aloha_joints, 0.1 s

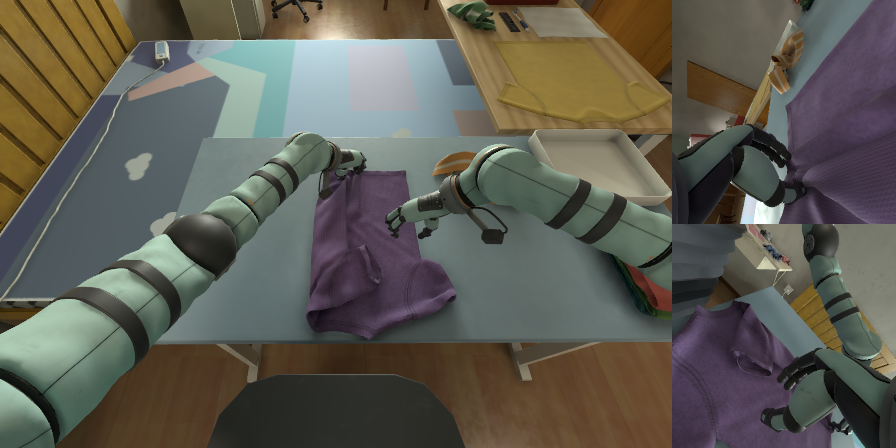R joints 45 57 -47 110 103 -68 -16, 433 -142 874, 4 1 -100, 13 99 1, 36, tips 13 15 104, 18 64 105, 3 63 105. L joints 64 2 -28 32 64 -42 -41, 658 -35 801, 33 0 -95, -43 89 -15, 30, tips 13 -18 104, 17 -61 105, 3 -61 105. Torso joints 257. Base. Head 0 50. Camera 126 -2 1371, 55 0 -83, 0 -100 0
[1.111, 0.031, -0.496, 0.565, 1.109, -0.734, -0.720, 0.37, 0.013, -0.018, 0.104, 0.017, -0.061, 0.105, 0.003, -0.061, 0.105, 0.785, 0.998, -0.824, 1.912, 1.799, -1.180, -0.284, 0.44, 0.013, 0.015, 0.104, 0.018, 0.064, 0.105, 0.003, 0.063, 0.105, 0.257, 0.000, 0.000, 0.000, 0.001, 0.874]

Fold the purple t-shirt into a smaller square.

[1.107, 0.035, -0.494, 0.571, 1.112, -0.737, -0.721, 0.38, 0.014, -0.018, 0.104, 0.018, -0.061, 0.105, 0.003, -0.061, 0.105, 0.815, 0.982, -0.811, 1.817, 1.790, -1.171, -0.296, 0.45, 0.013, 0.015, 0.104, 0.018, 0.064, 0.105, 0.003, 0.063, 0.105, 0.257, 0.000, 0.000, 0.000, 0.003, 0.871]
